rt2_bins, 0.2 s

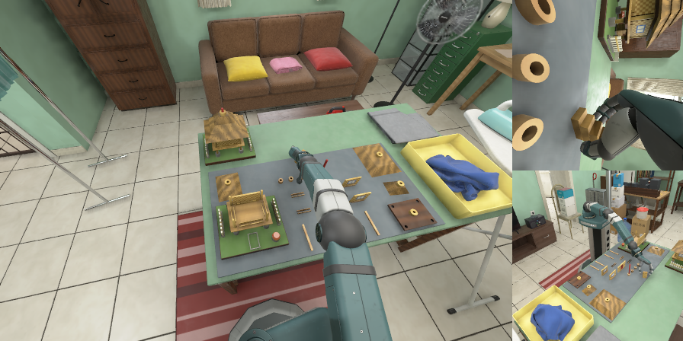R 379 769 44, 66 27 -70, -38 92 0, 45, tips 15 17 124, 22 77 125, 4 77 125. Base. Head 72 54. Camera -37 242 803, 18 55 -81, 95 -32 0

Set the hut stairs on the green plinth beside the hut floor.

0 128 128 128 128 128 128 162 128 128 128 128 127 128 128 127 128 128 128 128 128 128
